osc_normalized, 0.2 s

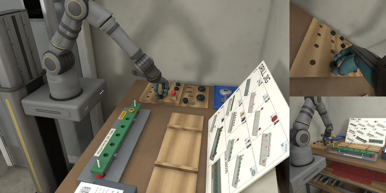R 473 123 31, 0 0 -100, 53 85 0, 20, tips 12 21 105, 21 54 106, 5 55 105. Base. Camera 666 -793 534, -25 84 -48, 96 26 -4

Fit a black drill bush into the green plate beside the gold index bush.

[0.000, 0.000, 0.000, 0.000, 0.000, 0.000, 0.49, 0.000, 0.000, 0.000, 0.000, 0.000, 0.000, 0.000, -0.015, 0.006, 0.000, 0.000, 0.000]
